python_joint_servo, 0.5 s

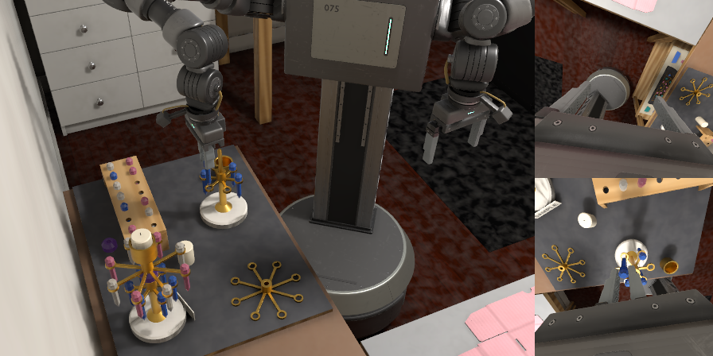R joints 119 37 -119 116 -70 15 34, 479 -274 218, 0 0 -100, -75 -67 0, 17. L joints 140 34 -125 128 -62 29 -139, 420 249 312, 0 0 -100, 67 -74 0, 110. Torso joints 685. Base. Camera 1465 125 1116, -72 -19 -67, -25 97 0
right.servo_j([2.069, 0.652, -2.081, 2.027, -1.225, 0.268, 0.592])
right.gripper.move(0.017)
left.servo_j([2.438, 0.591, -2.189, 2.229, -1.083, 0.505, -2.434])
left.gripper.move(0.110)
torso.move(0.685)
base.move(0.000, 0.000, 0.000)

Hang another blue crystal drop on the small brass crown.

right.servo_j([2.017, 0.652, -2.091, 2.023, -1.203, 0.214, 0.591])
right.gripper.move(0.009)
